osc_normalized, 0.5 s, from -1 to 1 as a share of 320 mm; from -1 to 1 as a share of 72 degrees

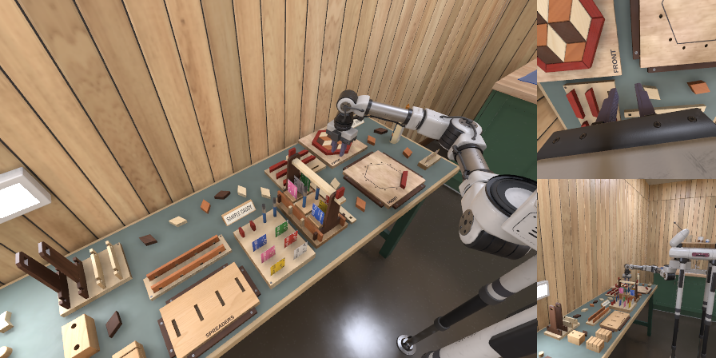R 780 -111 113, -1 0 -100, -99 -14 1, 30. Base. Camera 258 570 809, 58 -37 -72, -57 -82 -4

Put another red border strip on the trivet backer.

[0.262, 0.196, -0.066, 0.001, -0.005, -0.095, 0.46, 0.000, 0.000, 0.000]
